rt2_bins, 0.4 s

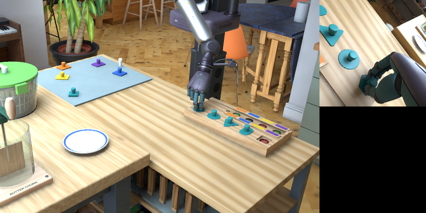R 479 420 55, 1 -2 -100, 93 38 0, 8, tips 15 32 124, 23 55 125, 6 56 125, -10 42 56, -22 42 51. Base. Camera 1579 1261 751, -64 -62 -46, -71 70 4

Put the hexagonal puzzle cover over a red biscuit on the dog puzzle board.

0 128 128 128 128 128 128 237 128 119 130 128 130 128 128 136 131 128 128 128 128 128 128 128 128 128
